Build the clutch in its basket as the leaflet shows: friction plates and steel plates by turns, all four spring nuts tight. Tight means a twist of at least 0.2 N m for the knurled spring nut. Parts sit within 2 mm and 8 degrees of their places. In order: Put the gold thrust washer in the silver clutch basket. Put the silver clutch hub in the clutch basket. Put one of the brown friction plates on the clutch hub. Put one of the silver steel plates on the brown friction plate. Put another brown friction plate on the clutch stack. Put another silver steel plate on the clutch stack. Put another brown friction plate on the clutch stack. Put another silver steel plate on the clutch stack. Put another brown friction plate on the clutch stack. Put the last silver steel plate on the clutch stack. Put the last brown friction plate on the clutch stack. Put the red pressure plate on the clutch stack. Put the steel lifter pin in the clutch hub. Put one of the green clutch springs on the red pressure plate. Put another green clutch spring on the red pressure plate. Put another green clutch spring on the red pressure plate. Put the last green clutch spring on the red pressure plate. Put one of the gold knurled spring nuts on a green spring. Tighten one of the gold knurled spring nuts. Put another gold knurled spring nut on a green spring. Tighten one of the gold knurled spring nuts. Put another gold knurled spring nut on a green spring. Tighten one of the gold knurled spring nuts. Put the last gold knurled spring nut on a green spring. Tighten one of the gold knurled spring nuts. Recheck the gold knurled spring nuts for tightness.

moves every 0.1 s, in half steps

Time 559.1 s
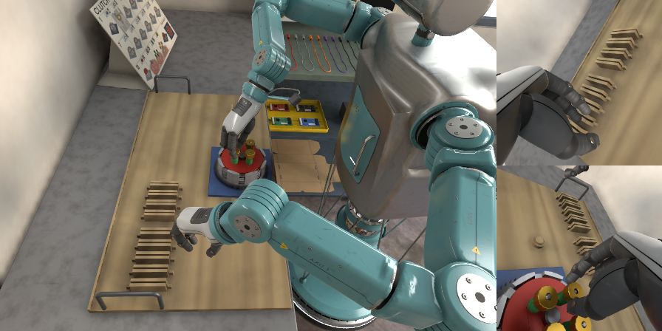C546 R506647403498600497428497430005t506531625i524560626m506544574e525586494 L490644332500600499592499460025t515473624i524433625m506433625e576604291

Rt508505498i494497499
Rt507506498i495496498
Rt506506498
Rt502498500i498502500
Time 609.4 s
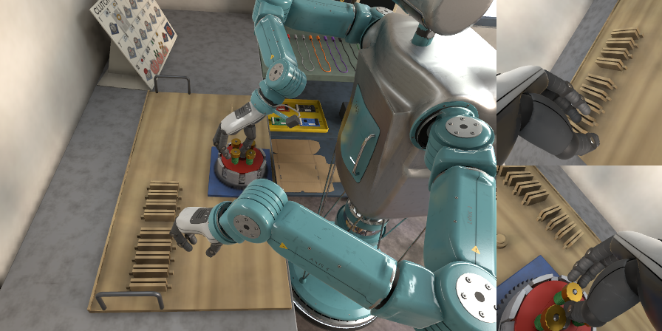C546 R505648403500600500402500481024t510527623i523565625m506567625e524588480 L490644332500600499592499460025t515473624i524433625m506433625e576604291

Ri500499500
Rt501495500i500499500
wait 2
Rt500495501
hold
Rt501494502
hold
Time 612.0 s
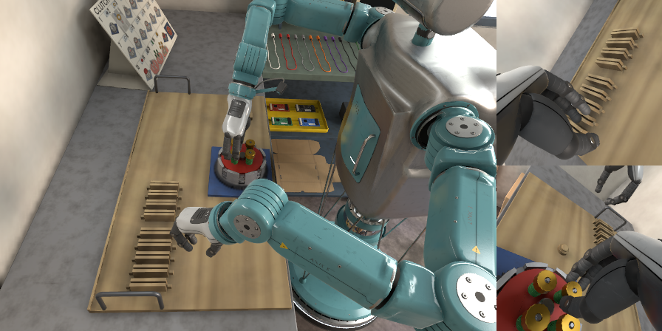C546 R505648403500600500466500406016t516530624i524561625m506562625e525592497 L490644332500600499592499460025t515473624i524433625m506433625e576604291

R500500500500510500500t501521492i498490496m500489495e500506500
R500500500502542499500t500519494e497528497
R500500500502574499500m499490496e495530484
R500500500500592500500t502521492m499489495
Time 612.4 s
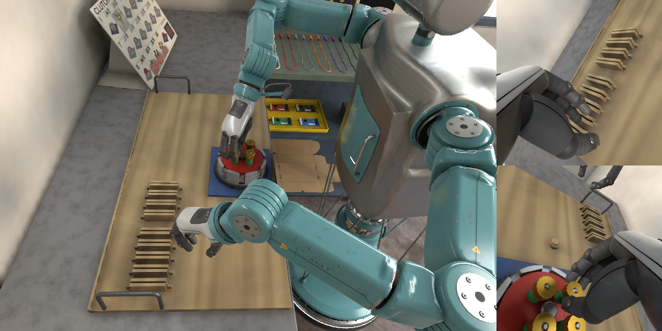C546 R505648403501600501441501419016t513530624i525560625m506562625e525596495 L490644332500600499591499460025t515473624i524433625m506433625e576604291

R500500500500596500500t505525491i497489496m499487494
R498500501500598500500t508521493i497491497m500488495
R498498501501592502500t511524492i497490497m500485494e497492426
R498498501501560502500t513527490i497489496m499483493
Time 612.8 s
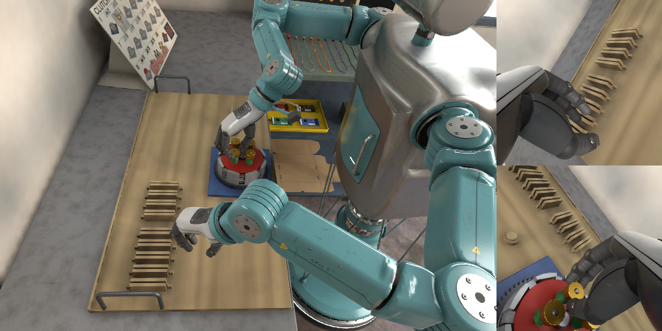C546 R505648403501600500403501475015t507531623i524559624m507564625e523595483 L490644332500600499592499460025t515473624i524433625m506433625e576604291

Rt515528489m498482492
Rt516529488i497489495
R500500503500502500500t517529488m498482491
hold
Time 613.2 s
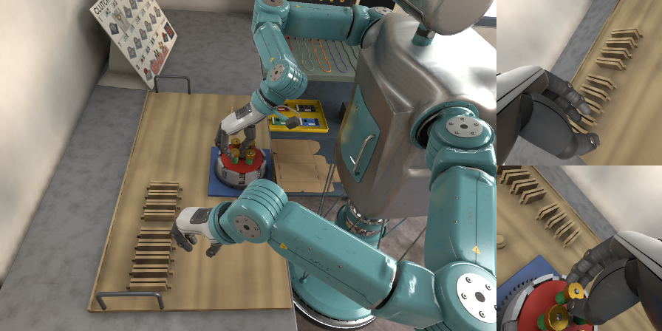C546 R505648402500600500401500485014t507532623i524558624m507564626e524595480 L490644332500600499592499460025t515473624i524433625m506433625e576604291

hold
R498500504502474499500t513522493i498491497m500486494
R498500504502452499500t505508498i499497499m500495498
R500498503500464500500t499500500i500501500m500501500
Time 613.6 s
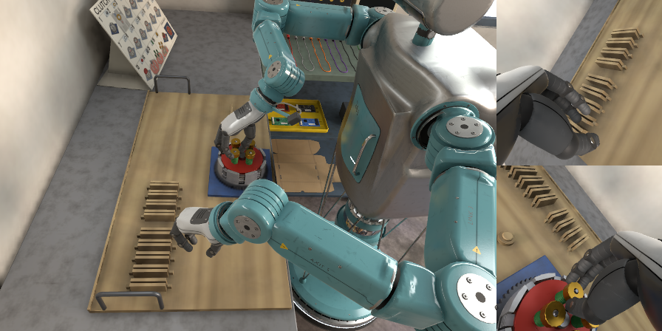C546 R505648403500600500405500468016t509531623i524560625m507563625e524595484 L490644332500600499591500460025t515473624i524433625m506433625e576604291

R500500503500486500500t498499499m500502500
Rt498499499i500501499m500502500
Rt499498499i500501499m500503500
Rt499498500i500502500
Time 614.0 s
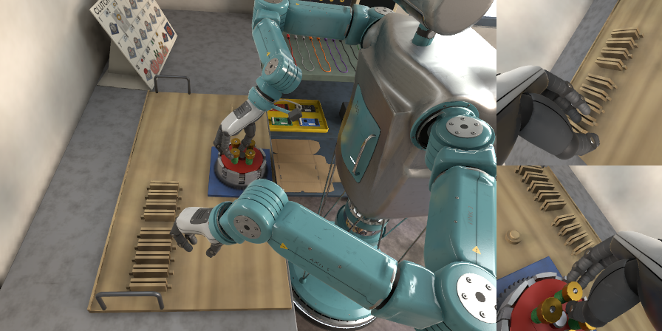C546 R505648403500600500407500462021t507528623i524562624m506566625e524596486 L490644332500600499592499460025t515473624i524433625m506433625e576604291

Ri499502500
R500500500499494498500
R502500499499468498500
R502500499500440500500e504498543
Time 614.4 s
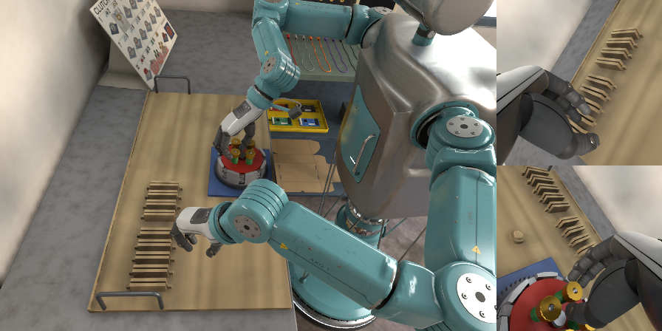C546 R505648403500600500412500453024t507527623i523564624m506568625e524596488 L490644332500600499592499460025t515473624i524433625m506433625e576604291

R500500500500426500500t501500500
R498500501500424500500t505500501i500501501
R500500500499424498500i500502501
R498498501499430498500t504500501
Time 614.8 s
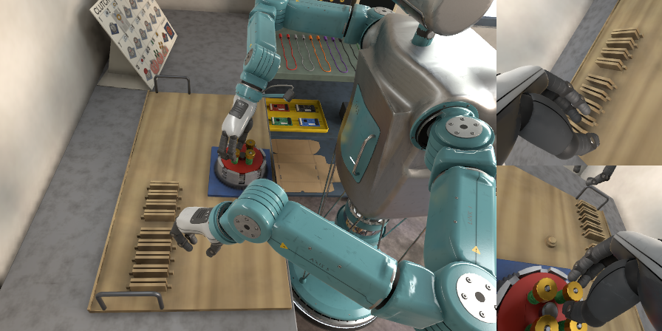C546 R505648403500600501449501414025t512527624i523565625m506568625e525597496 L490644332500600499592499460025t515473624i524433625m506433625e576604291

R497498500497456500500
R497500500498482501500
R498502501500496500500
Rt501499500i500498500m500497500
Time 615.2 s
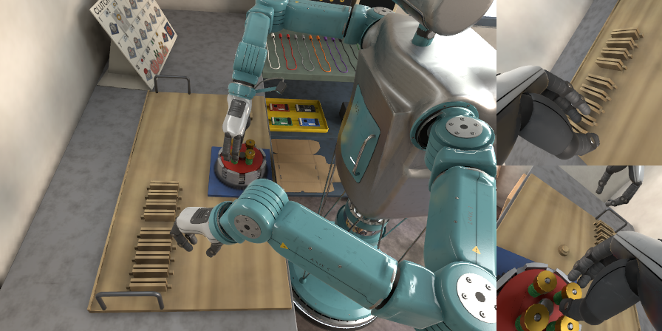C546 R505648403500600500468500405025t515527624i523566625m506568625e525598497 L490644332500600499592499460025t515473624i524433625m506433625e576604291

Ri500496500m500495500
Ri500496500m500495500
Rt499499500i500495500m500495500
Ri500495500m500495500
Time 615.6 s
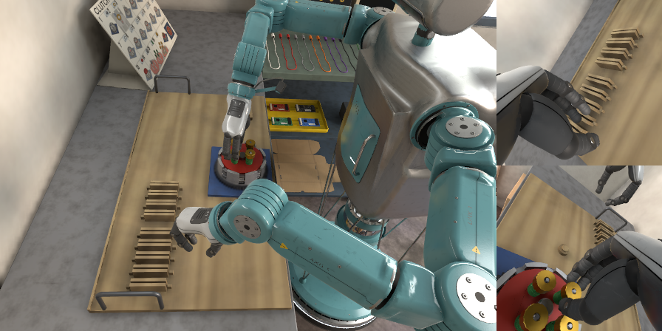C546 R505648403500600500468500405020t516527624i524561626m506562626e525598497 L490644332500600499592499460025t515473624i524433625m506433625e576604291

Rt500504499i500498499m500497499
Rt501517495i499493497m500493496
Rt502528490i498488495m499488493
R501500502500506500500t502528490i498487495
R503500500500538500500t501520494i498490497m500491496e499508496
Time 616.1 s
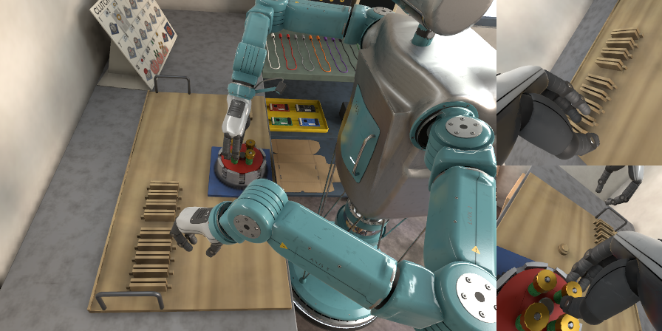C546 R505648403500600500466500406016t516530623i524561625m505561625e525598497 L490644332500600499592499460025t515473624i524433625m506433625e576604291

R500500500502572499500
R500500500500592500500t504520493i498490496m500489495
R500500500501598502500t507524492i498489496m499486494
R498500501501598502500t510526490i498488495m499483492
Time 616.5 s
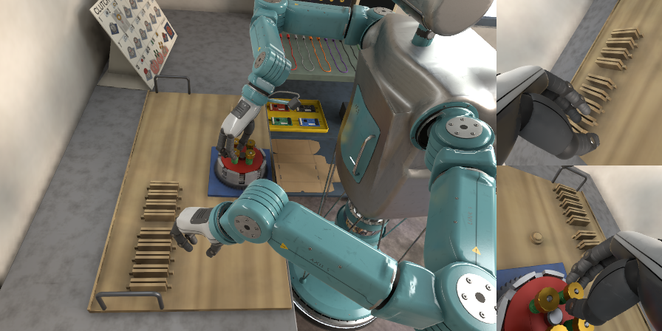C546 R505648403501600500419501442015t509531623i524559624m507564626e524598491 L490644332500600499592499460025t515473624i524433625m506433625e576604291

R497500503500594500500t513528489m499481491
R497500505500564500500t511529488i497489496m498478490
R497500505501528502500t512529488
hold
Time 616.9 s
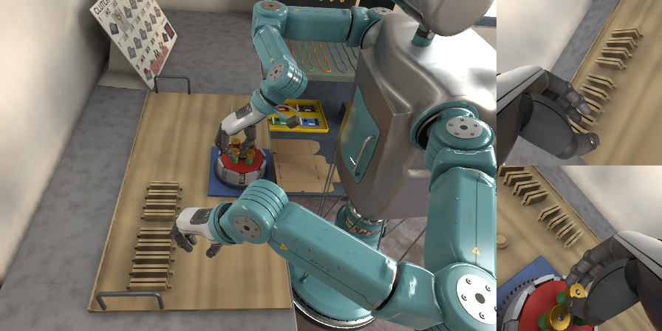C546 R505648402500600500401500483013t510532623i524556624m506564626e523599480 L490644332500600499592499460025t515473624i524433625m506433625e576604291

hold
Rt514530488
hold
R500500500500500500500
R500500500
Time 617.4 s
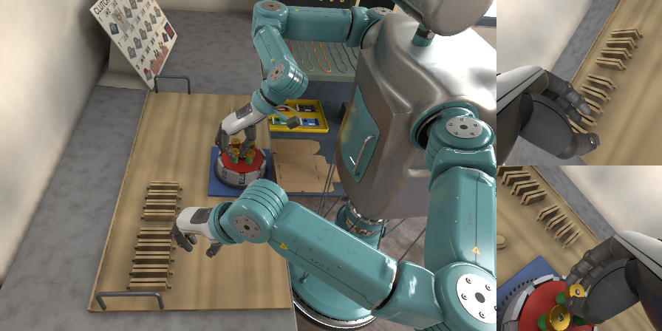C546 R505648402499600500401499483013t511531623i524556624m503563626e523598480 L490644332500600499591499460025t515473624i524433625m506433625e576604291

hold
Rt514530487i497489495
R500500500500500500500
hold
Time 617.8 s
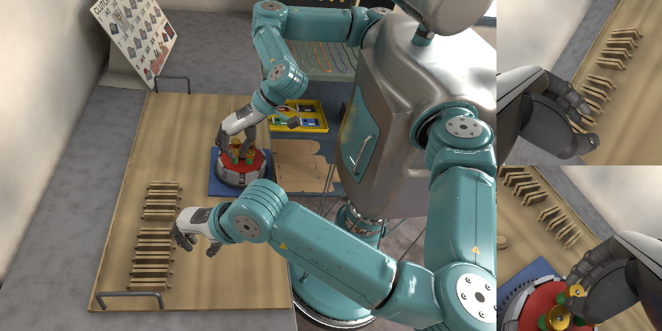C546 R505648402499600500402499482013t511531623i524556624m503563626e523599480 L490644332500600499592499460025t515473624i524433625m506433625e576604291

hold
hold
Rt515530487
R500500503502490499500t508516495i499494498m501489496
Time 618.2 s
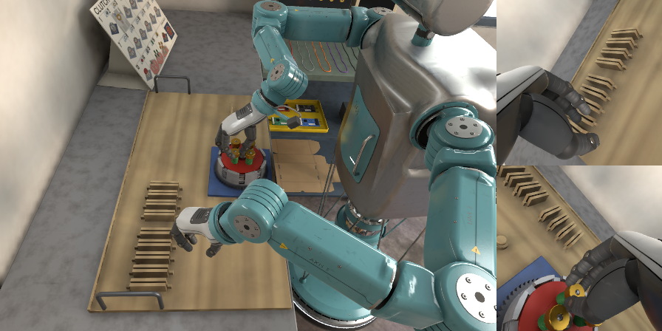C546 R505648402499600500402499481013t512531623i524556624m503563626e523599480 L490644332500600499592499460025t515473624i524433625m506433625e576604291

R499500506502464499500t499500500i500499500m500499500
R498500507500460500500t499499500i500501500m500501500
R498502507500478500500t498499500i500502500m500502500
Rt498499499i499502499m500502499
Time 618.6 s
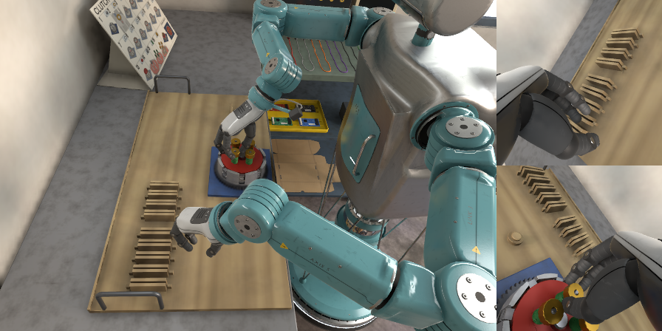C546 R505648402500600500408500461017t514530624i524559625m503565626e523599486 L490644332500600499592500460025t515473624i524433625m506433625e576604291

Rt498497500i499502500m499503500
Rt497496500i499503500
Rt496495500
Rt495495499
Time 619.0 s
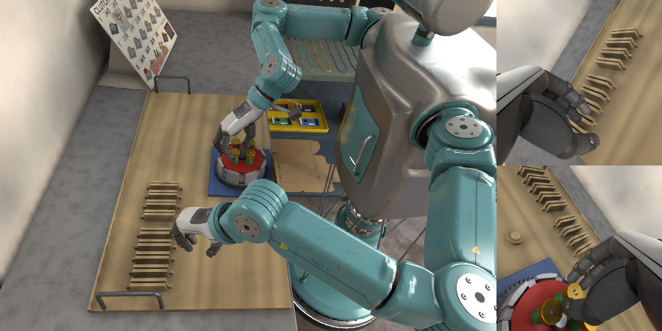C546 R505648403500600500408500461022t514528623i523562625m502567626e523599486 L490644332500600499592499460025t515473624i524433625m506433625e576604291

R500496503t495495499 L502496506500502500500t500501500i500499500m500498500
R500488503 L505490516500508500500
R499476511t500501501i501499500 L509482531500518500500t500501500i500499500
R496466527500498500500t502502501 L514476550500526500500
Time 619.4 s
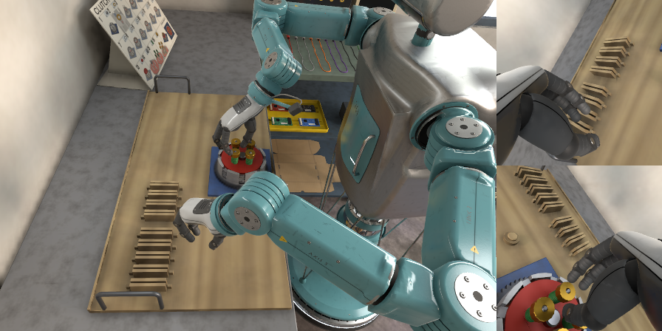C546 R505644405500600500408500461026t510524623i524563625m502567626e524598487 L491642337500600499587500452027t515474624i524432625m506431625e575604292

R487466551i501500500m501500500 L520476563500534500500
R481474575500498500500t503502500i500503500m502500499e513484577 L521482571500538500500
R477484590t503501500i500504500m503500499e521490593 L522492572500538500500
R475494600500498497500t503501501e529498597 L522498572500538500500
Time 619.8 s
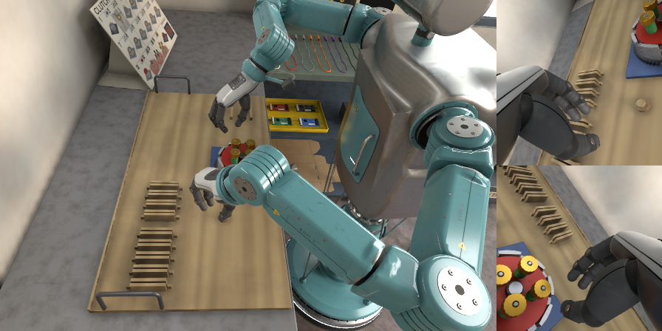C546 R500639421500600500408500460025t513526624i524565625m505567625e526595502 L496639352499600498571500430028t515474624i524432625m506431625e570604294

R475498603502496499500i500502501m502500500e536504596 L522500572502538499500
R475500603500496500500e543508591 L523500574502538499500
R475500603e549502586 L522500572500538500500
R475502603500498500500 L522500572500540500500
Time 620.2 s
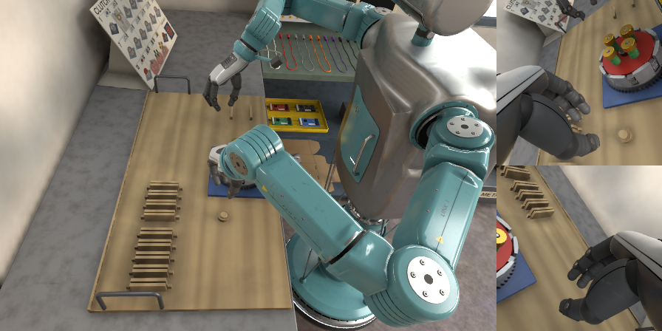C546 R495639443500600500409500458025t515526625i524567626m506567625e535596523 L501639368499600499548500412028t515474624i524432625m506431625e563606298

R475500603 L522500572502540499500
R475500603502498499500 L522500572500538497500
R475502603502496499500 L522500572499538498500
R475506603 L522500572500538500500
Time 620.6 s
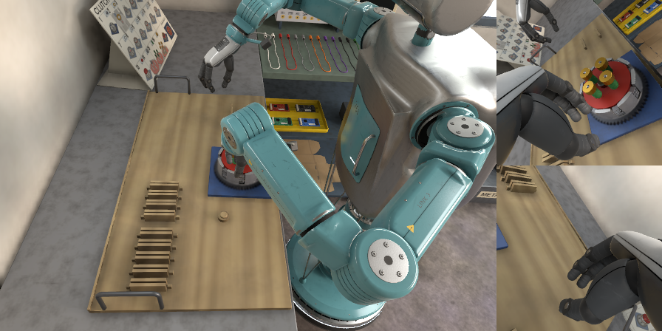C546 R489640465500600500410500455025t515527625i524567626m506567625e548597537 L506639383499600499521499402028t515474624i524432625m506431625e554608306

R475512597500498500500 L522500572502538499500e457500542
R478522587500498500500 L521500571502538499500
R482526571 L521502571500538500500
R488524548 L522502572500538500500
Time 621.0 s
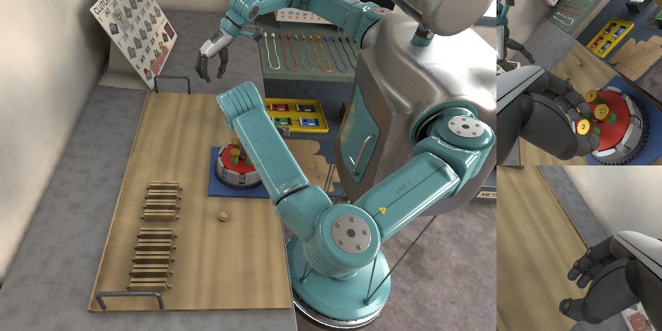C546 R485644483500600500411500454025t515527625i524567626m506567625e557600545 L510639399499600499492499400028t515474624i524432625m506431625e544608316

R493516526 L522506569500538500500
R498508510 L520516563500534500500
L514524550502526499500
L509524534502518499500
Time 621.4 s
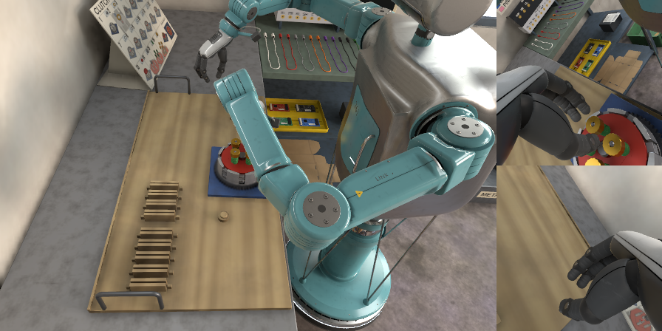C546 R485646485500600500411500455025t515527625i524567626m506567625e559600546 L514642411500600500470500405028t515474624i524432625m506431625e537611328

L505518516
L502508506
R500498500500498500500
hold
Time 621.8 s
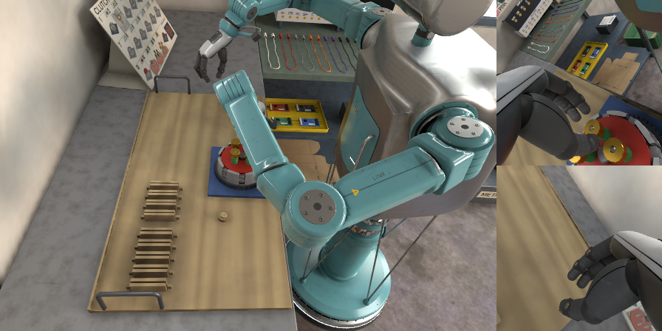C546 R485646485500600500411500454025t515527625i524567626m506567625e559600546 L514644413500600500468500405028t515474624i524432625m506431625e536612330

R500500500
L499502498500502500500t500498500i500501500
L499506498t500493499i499503500m500503500
L500512500t500498500i500501500m500501500
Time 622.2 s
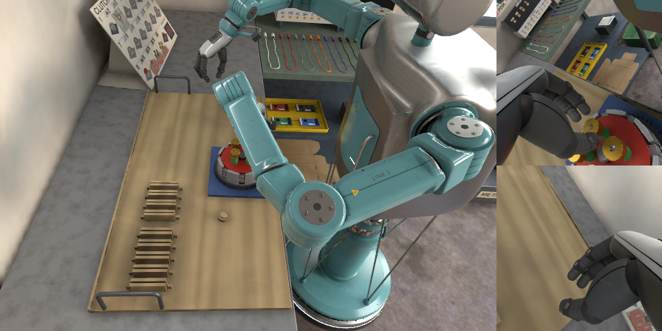C546 R485646485500600500411500454025t515527625i524567626m506567625e559600546 L514645412500600500467500406023t515471624i524434625m506433625e536613330

L500516500t500501500m500501500
L500516500
L499514498
hold
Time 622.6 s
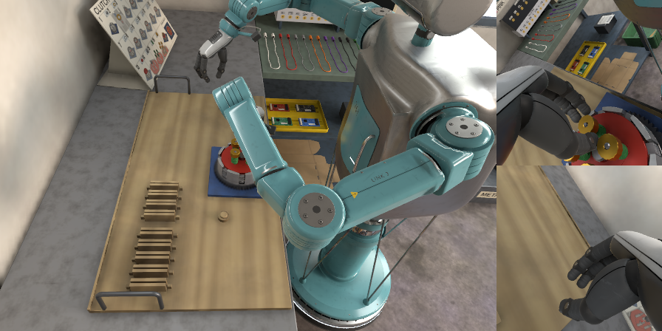C546 R485646485500600500411500454025t515527625i524567626m506567625e559600546 L514648412500600500467500406024t515472624i524433625m506433625e537614330

L500504500
Lt500502500
hold
Lt501502501
Lt500497501i500505500m500504500
L500500497501500502500
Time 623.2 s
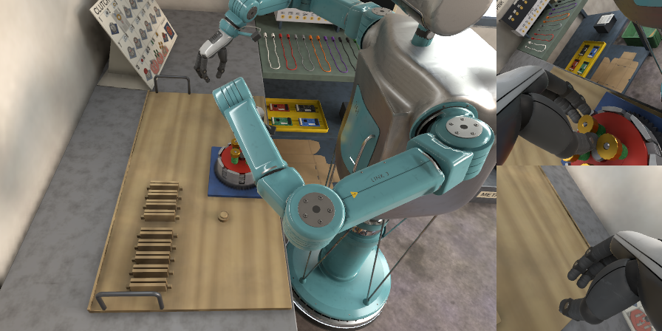C546 R485646485500600500411500454025t515527625i524567626m506567625e559600546 L514648412500600500467500406022t515472625i524435625m506435625e537614330

Lt500498500i500505500m500504500
Lt501501500i499500500m500504501
Lt501493498i499504499m500502499
Lt502480494i498510497m500507497
Lt503475491i498513496m499509495
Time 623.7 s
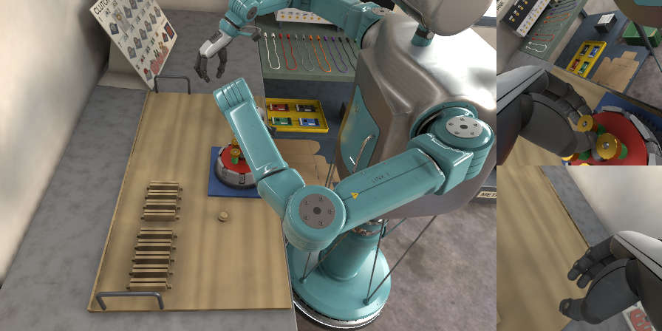C546 R485646485500600500411500454025t515527625i524567626m506567625e559600546 L514648412499600500467500406018t514470624i524436626m506437625e537615330

Lt503477492
L501500502500522500500
L501500502498558501500
L500500503498584501500i498513496e471486569
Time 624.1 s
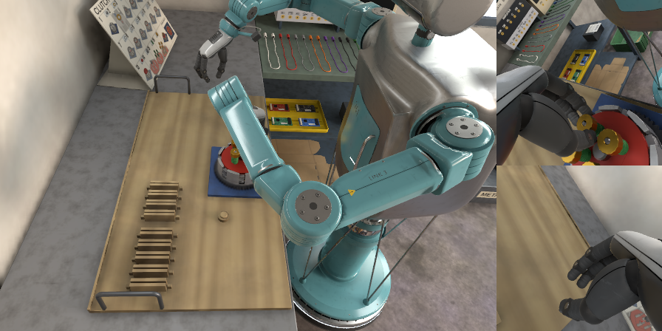C546 R485646485500600500411500454025t515527625i524567626m506567625e559600546 L514648412499600500449500414016t515468624i524436626m505438624e535614334

L500500500499592498500t502475491i498515495m501510496
L500500500499594498500t499473489i498517494m500510496e474474585
L503500500498596501500t496470487i497519493m500511495e477452580
L503500497498576501500t492471487m500509495e485450558
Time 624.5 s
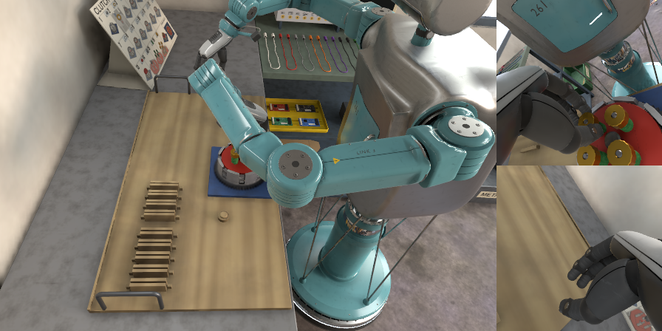C546 R484646485500600500411500454025t515527625i524567626m506567625e559600546 L514648413500600501406500466013t525467624i524435626m504443623e530608351

L502500496498538501500t489472487i497520492m501507496
Li497522492m501505497
Lt489472488
hold
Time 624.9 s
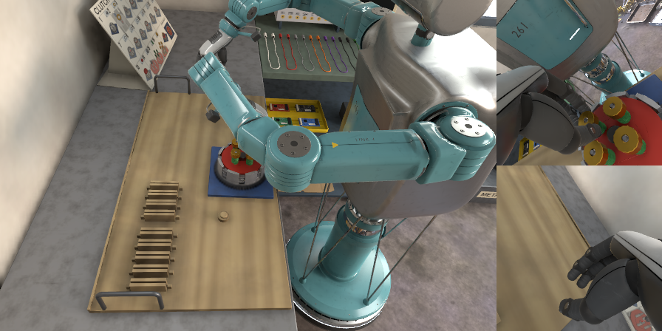C546 R485646485500600500411500454025t515527625i524567626m506567625e559600546 L514648413500600501402500481012t522466624i523434626m504443623e529605355

L502500499500500500500
Lt488472487
hold
L502500499
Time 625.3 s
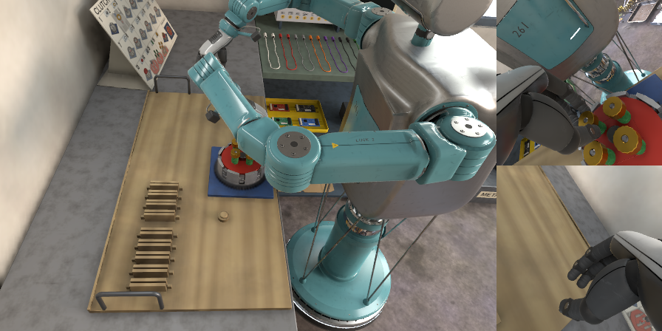C546 R485646485500600500411500454025t515527625i524567626m506567625e559600546 L514648413500600501402500481013t522466624i523434626m504443623e529605355

L500500500500500500500t487472487i498522492
hold
Lt486472487
hold
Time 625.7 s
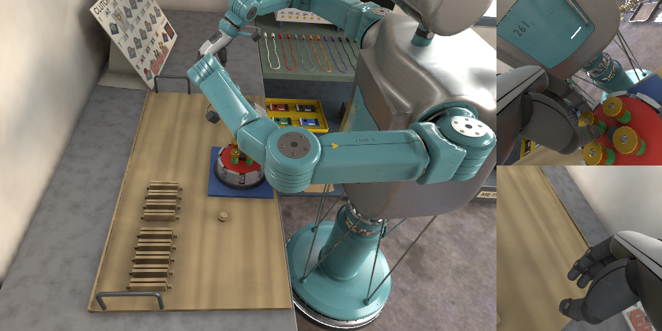C546 R485646485500600500411500454025t515527625i524567626m506567625e559600546 L514648413500600502402500480012t521466624i525434626m504443623e529605355

L500500500500500500500
hold
hold
hold
L503500497496480501500t491477491i497517494m501504498e501484479
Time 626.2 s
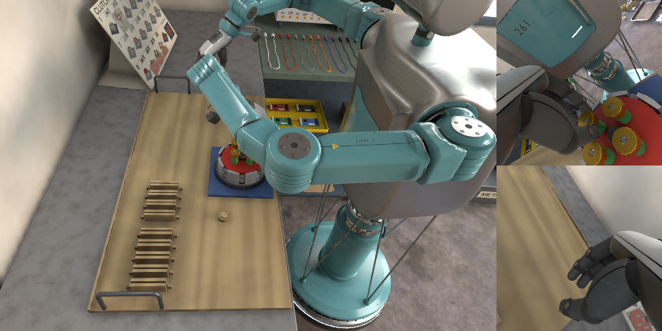C546 R485646485500600500411500454025t515527625i524567626m506567625e559600546 L514648413500600502402500479013t520466624i525434626m504443623e529605354

L503498495496456501500t495491497i499507498m501502499
L505498493497466500500t501500500i500499500m500500499
L503500495500488500500t503500500i500498500m500499500
L503500497t502501500i499497500m500499500
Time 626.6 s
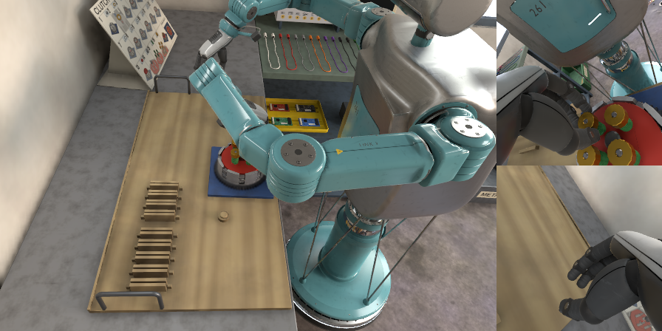C546 R485646485500600500411500454025t515527625i524567626m506567625e559600546 L514648413499600500409499458017t519469624i526433626m504441623e530604348

Lt501501499m500498500
Lt501503499i500496500m500496500
Li500498500m500496500
Lt501502499m500496500
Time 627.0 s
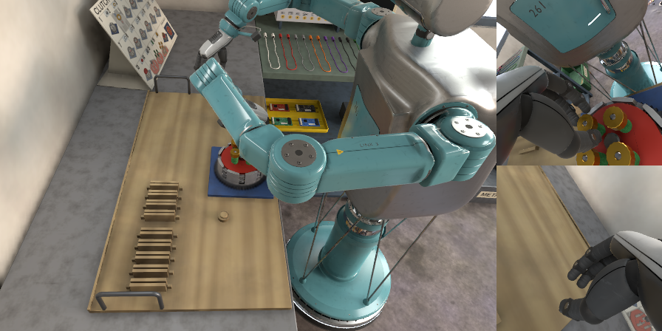C546 R485646485500600500411500454025t515527625i524567626m506567625e559600546 L514648412499600500409499458022t520471624i525430626m504438623e530604348

Lt501500500
Lt500501500m500500501
L500498500t497501501i499502500m501499501
L500492500t496501501
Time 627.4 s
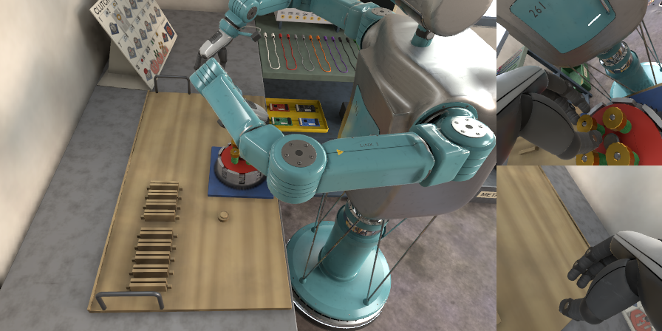C546 R485646485500600500411500454025t515527625i524567626m506567625e559600546 L514648412499600500409499459025t519473624i525431626m505435624e530604348

L500482500500498500500t496502501m501497501e498486501
L498476501500490500500m501497501e501480494
L497474500500482500500
L496482498500474500500i500500499
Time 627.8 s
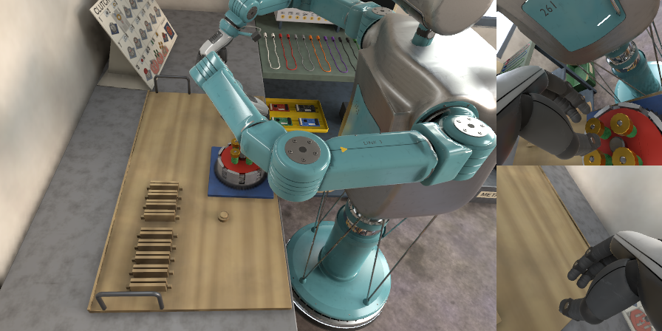C546 R485646485500600500411500454025t515527625i524567626m506567625e559600546 L514643412499600500413499450028t516475625i524432626m506432625e530601346

L494490499502468499500t499500500
L496494501502464499500
L496496501500462500500
L494498499500462500500
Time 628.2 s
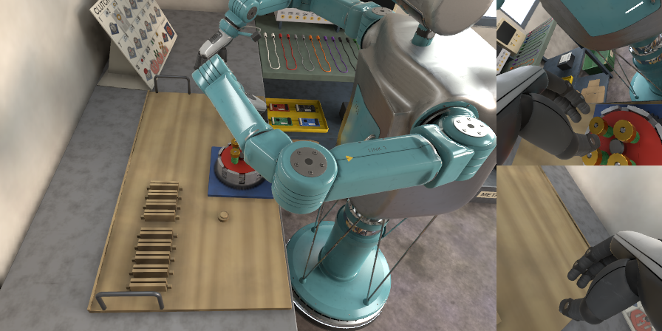C546 R485646485500600500411500454025t515527625i524567626m506567625e559600546 L513642412499600499430499429028t515475625i524432625m506432625e531601340

L494498499500462500500e509494467
L496498501500462500500
L496500501500462500500
L494500499502462499500
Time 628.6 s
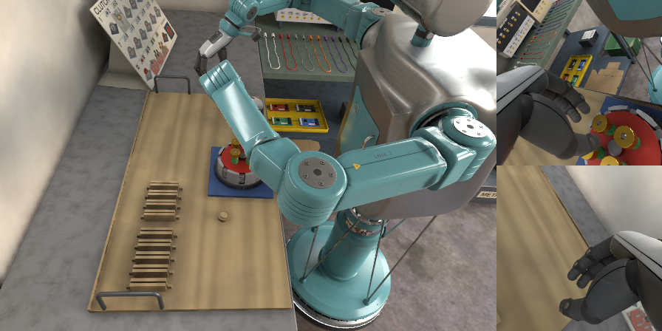C546 R485646485500600500411500454025t515527625i524567626m506567625e559600546 L512642412500600499453499412028t515475625i524432625m506432625e533600334

L494500499502462499500
L494500499500462500500
L494500499501462502500e513486474
L496500501501462502500
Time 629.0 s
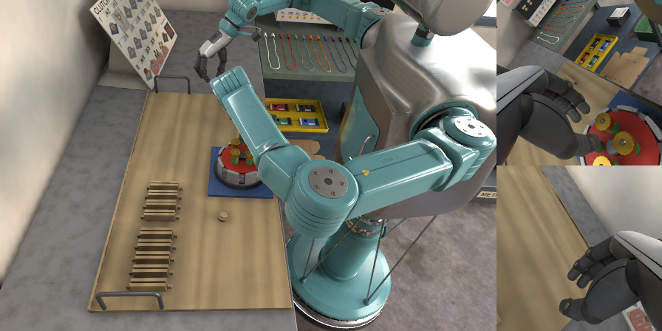C546 R485646485500600500411500454025t515527625i524567626m506567625e559600546 L510642412500600500480500402028t515475625i524432625m506432625e536598328

L496500501500462500500
L494500499500462500500
L494500499500462500500
L494500499500460500500
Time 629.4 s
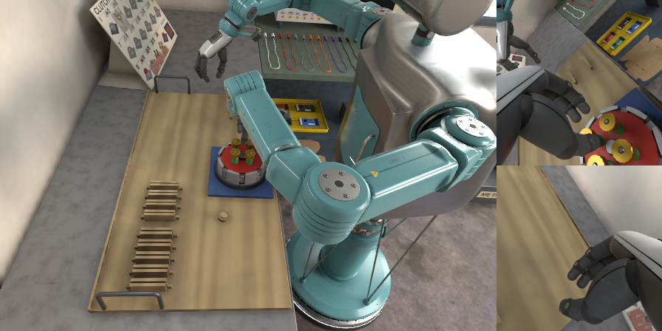C546 R485646485500600500411500454025t515527625i524567626m506567625e559600546 L510642412500600499505499400028t515475625i524432625m506432625e538596324

L496500501502460499500e508478488
L496498501502462499500
L494500499500462500500
L494500499500462500500
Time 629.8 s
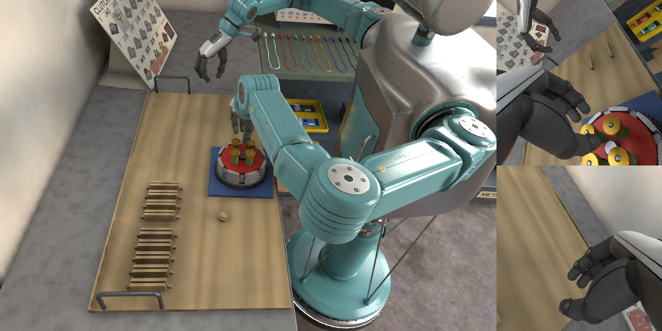C546 R485646485500600500411500454025t515527625i524567626m506567625e559600546 L508642412500600500537499407028t515475625i524432625m506432625e540591322

L496500501500462500500
L496500501500462500500
L496500501500462500500
L496500501500462500500
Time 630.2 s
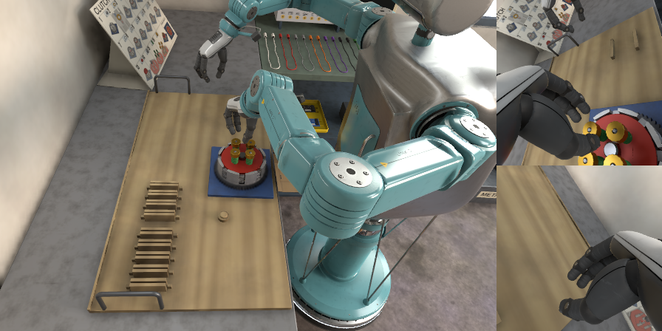C546 R485646485500600500411500454025t515527625i524567626m506567625e559600546 L507642413500600500561500421028t515475625i524432625m506432625e540589322

L496500501500462500500
L494500499500460500500
L494500499500460500500e493488516
L496500501500462500500
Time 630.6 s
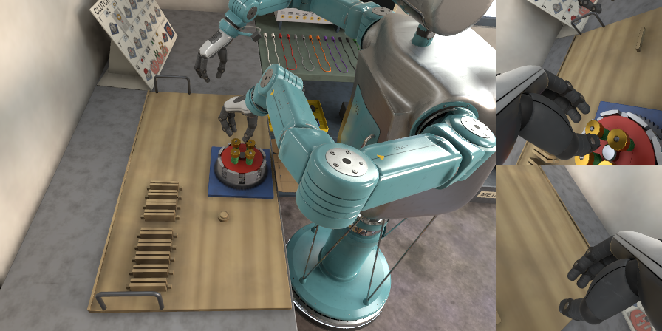C546 R485646485500600500411500454025t515527625i524567626m506567625e559600546 L506642413500600500581500442028t515475625i524432625m506432625e538587325

L496500501500462500500
L496504501500464500500
L494508499500470500500
L496510501500478500500
